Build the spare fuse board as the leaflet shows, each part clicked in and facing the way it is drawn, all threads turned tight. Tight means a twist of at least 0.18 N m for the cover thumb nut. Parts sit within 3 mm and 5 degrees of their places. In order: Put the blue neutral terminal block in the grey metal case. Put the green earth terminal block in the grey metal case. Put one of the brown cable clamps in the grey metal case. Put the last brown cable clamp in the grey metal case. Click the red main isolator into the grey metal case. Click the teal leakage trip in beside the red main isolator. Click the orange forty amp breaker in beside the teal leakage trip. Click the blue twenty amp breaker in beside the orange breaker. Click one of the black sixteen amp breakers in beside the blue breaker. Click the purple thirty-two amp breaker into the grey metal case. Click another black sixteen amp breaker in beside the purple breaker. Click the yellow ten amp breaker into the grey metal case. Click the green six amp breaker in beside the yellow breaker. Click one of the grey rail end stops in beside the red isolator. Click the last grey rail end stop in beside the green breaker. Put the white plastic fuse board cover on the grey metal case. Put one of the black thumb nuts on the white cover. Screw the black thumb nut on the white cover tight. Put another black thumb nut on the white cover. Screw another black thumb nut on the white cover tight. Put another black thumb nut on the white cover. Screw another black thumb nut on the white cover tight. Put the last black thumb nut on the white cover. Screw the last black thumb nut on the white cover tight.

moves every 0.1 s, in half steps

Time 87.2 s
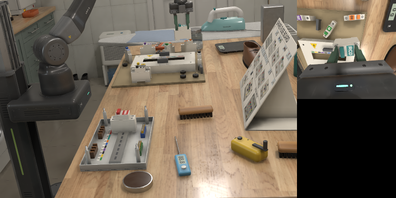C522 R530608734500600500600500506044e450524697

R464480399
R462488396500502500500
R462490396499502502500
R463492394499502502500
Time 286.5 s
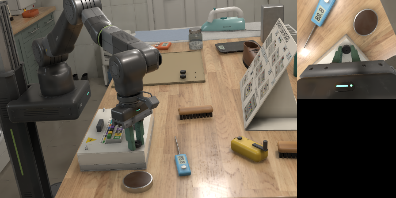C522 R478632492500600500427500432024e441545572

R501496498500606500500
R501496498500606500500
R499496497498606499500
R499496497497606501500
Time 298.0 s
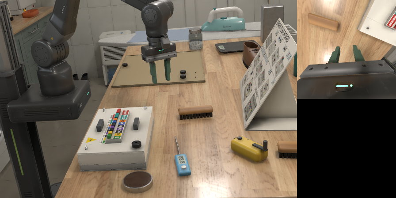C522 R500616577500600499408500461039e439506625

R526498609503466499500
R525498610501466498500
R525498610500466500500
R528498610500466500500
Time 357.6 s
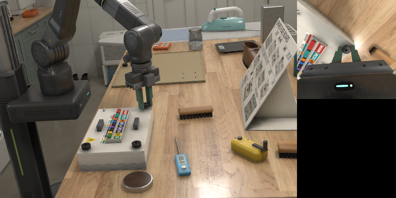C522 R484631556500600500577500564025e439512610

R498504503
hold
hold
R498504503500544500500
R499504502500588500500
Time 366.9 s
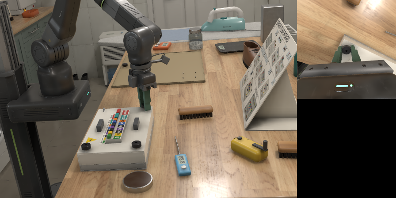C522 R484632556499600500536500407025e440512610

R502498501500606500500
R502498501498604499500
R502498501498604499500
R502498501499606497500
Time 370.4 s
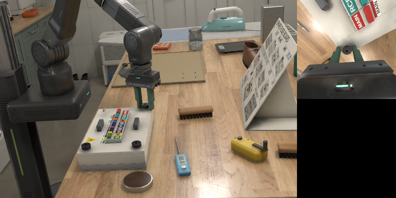C522 R484632556500600500411500545035e440512610

R498498503500396500500
R499498502500394500500
R497498501500394500500
R496498502500394500500
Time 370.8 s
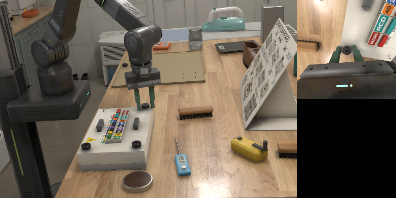C522 R484632556500600500405500469035e440512610

R498498503500394500500
R499498502498396499500
R499498502498396499500
R498496503500394500500
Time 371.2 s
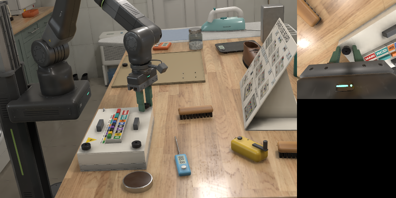C522 R484632556500600500454500411035e440512610

R498498503500394500500
R499498502500394500500
R497498501500394500500
R499498502500396500500
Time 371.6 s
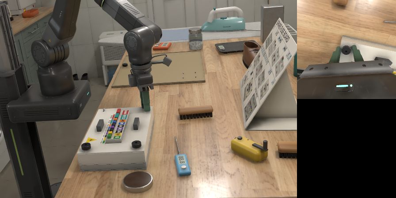C522 R484632556500600500531500405035e440512610

R498498503498396499500
R498498503498394499500
R499498502500394500500
R499498502500394500500
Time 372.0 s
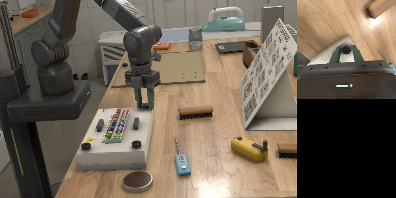C522 R484632556500600500589500455035e440512610

R497498501500394500500
R496498502498396499500
R498498503498396499500
R498498503500394500500
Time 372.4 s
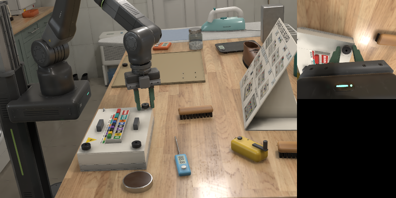C522 R484632556500600500595500530035e440512610

R499498502500418500500
R499498502500460500500
hold
hold
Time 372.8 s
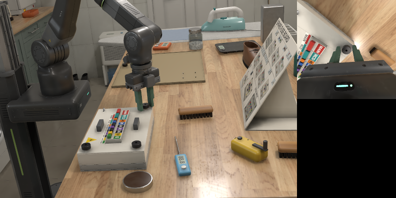C522 R484632556500600500577500564035e440512610

R499498502500500500494
hold
hold
hold
hold
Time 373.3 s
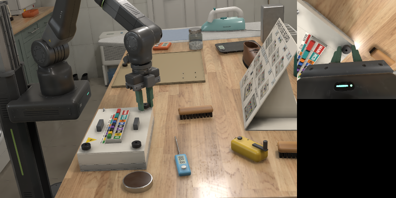C522 R484632556500600500577500564029e440512610

R496498502498500499494
hold
R498498503500500500494
hold
hold
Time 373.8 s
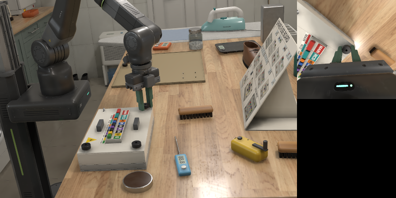C522 R484632556500600500577500564025e440512610

R498498503500524500500
R498498503500566500500
R498498503500596500500
R498498503500604500500
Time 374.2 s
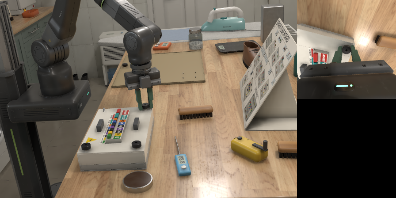C522 R484632556500600500598500518025e440512610

R498498503500606500500
R498498503500606500500
R501498503500606500500
R501498503500606500500
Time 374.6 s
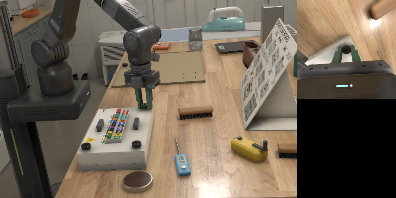C522 R484632556500600500582500443025e440512610

R501498503500606500500
R501498503500606500500
R501498503501606498500
R502498501501606498500
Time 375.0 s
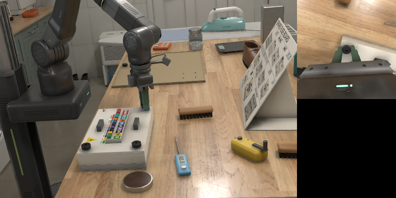C522 R484632556500600500518500402025e440512610

R502498501500606500500
R502498501500606500500
R502498501500606500500
R503496499498606499500
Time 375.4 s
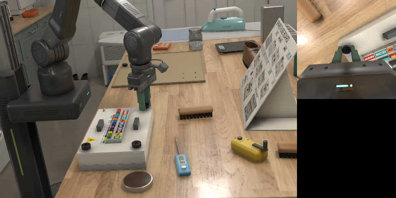C522 R484632557499600500443500418025e440512610

R503496499498606499500
R503496499498606499500
R501496498498608499500
R501496498498608499500
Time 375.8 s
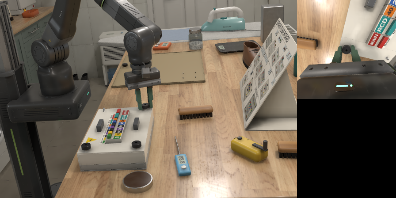C522 R484632557500600501402500482025e440512610

R501496498498606499500
R499496497498606499500
R499496497498606499500
R499496497499606502500
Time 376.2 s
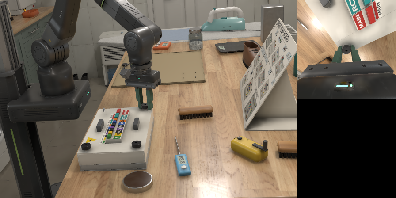C522 R484632557500600501418500557025e440512610

R498496499499606502500
R498496499498606499500
R498496499498606499500
R498496499500606500500
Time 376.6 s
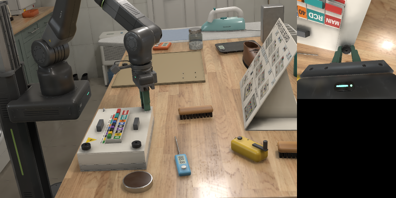C522 R484632556500600501482499598025e440512610

R497496501500582500500
R497496501499540502500
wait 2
R497496501500500500510
hold
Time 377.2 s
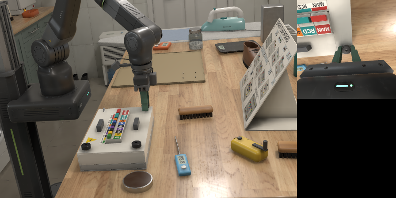C522 R484632556500600501510499600025e440512610

hold
hold
hold
hold
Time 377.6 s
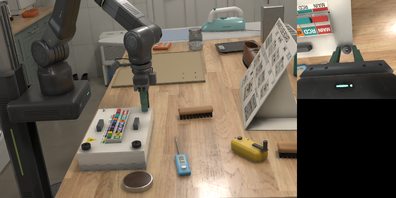C522 R484632556500600501510500600035e440512610

R499498502498492499500
R498498503498456499500
R498498503500418500500
R498498503500398500500
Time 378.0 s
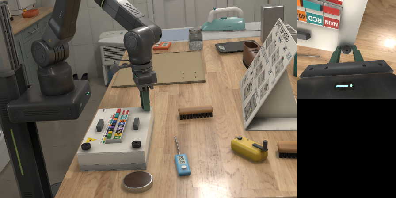C522 R484632556500600500469500595035e440512610

R499498502500394500500
R497498501500394500500
R497498501500396500500
R498498503500396500500
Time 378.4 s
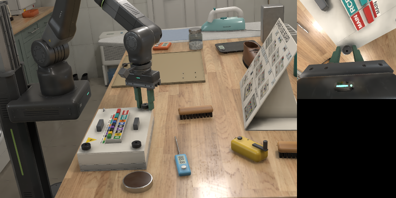C522 R484632556500600500411500546035e440512610

R498498503500394500500
R498498503500394500500
R499498502500394500500
R499498502500394500500
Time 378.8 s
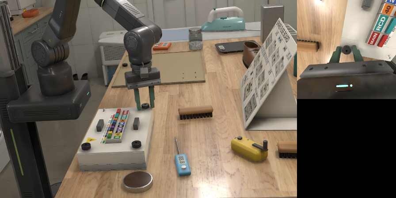C522 R484632556500600500405500469035e440512610

R499498502500396500500
R498498503500396500500
R498498503500394500500
R497498501500394500500
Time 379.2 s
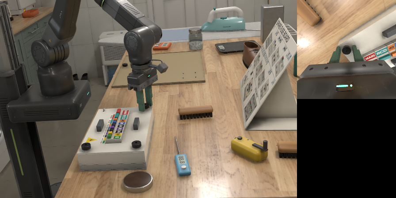C522 R484632556500600500455500411035e440512610

R497498501498394499500
R499498502498396499500
R498498503500396500500
R498498503500394500500
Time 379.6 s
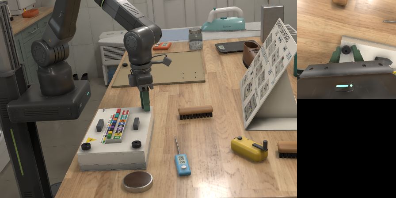C522 R484632556500600500531500405035e440512610

R499498502500394500500
R499498502500394500500
R499498502500394500500
R496498502498396499500
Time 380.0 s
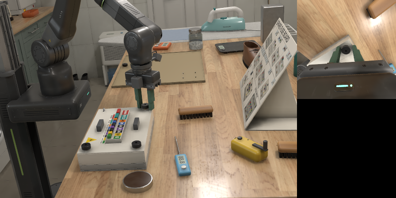C522 R484632556500600500589500455035e440512610

R496498502498396499500
R498498503500394500500
R499498502500394500500
R499498502500394500500
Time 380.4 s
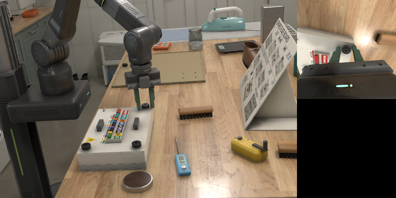C522 R484632556500600500595500531035e440512610

R499498502500402500500
R499498502500438500500
hold
hold
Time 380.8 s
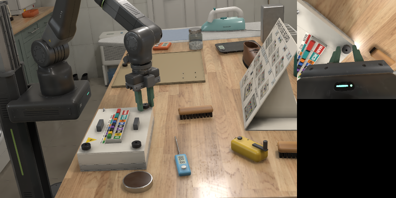C522 R484632556500600500577500563035e440512610

R498498503498500499494
hold
hold
hold
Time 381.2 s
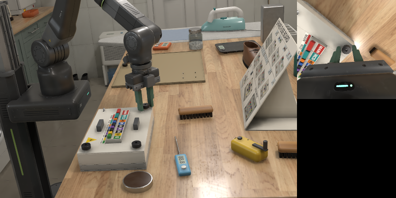C522 R484632556500600500577500564029e440512610

hold
R499498502500500500494
hold
R499498502500500500494
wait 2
R499498502500508500500
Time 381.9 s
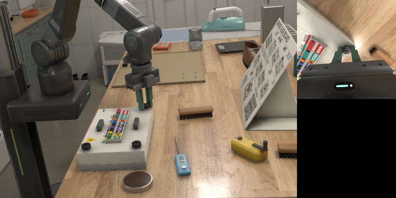C522 R484632556500600500577500564025e440512610

R499498502500544500500
R499498502500582500500
R499498502500602500500
R499498502500606500500
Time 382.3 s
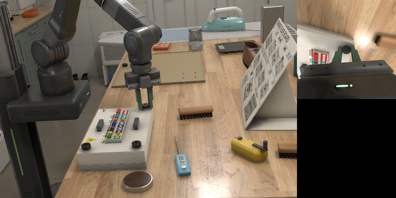C522 R484632556500600500598500518025e440512610

R499498502500606500500
R499498502500604500500
R501498503500604500500
R501498503500606500500
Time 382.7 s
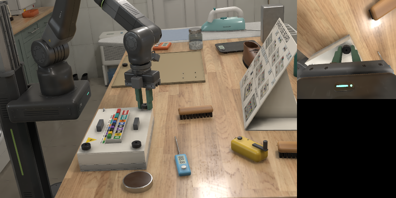C522 R484632556500600500582500443025e440512610

R501498503500606500500
R501498503500606500500
R502496501500606500500
R502496501500606500500
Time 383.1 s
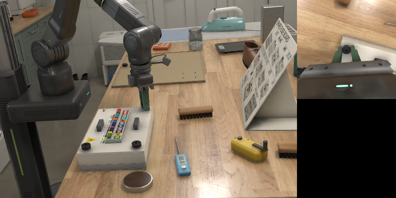C522 R484632556500600500518500402025e440512610

R502496501498606499500
R502496501498604499500
R502496501498604499500
R500496500498606499500
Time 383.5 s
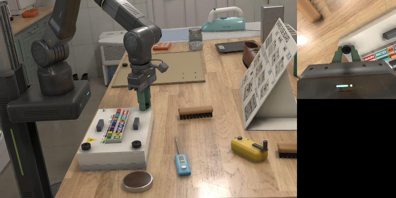C522 R484632556500600500443500418025e440512610

R501496498498606499500
R501496498498606499500
R501496498498606499500
R501496498500606500500
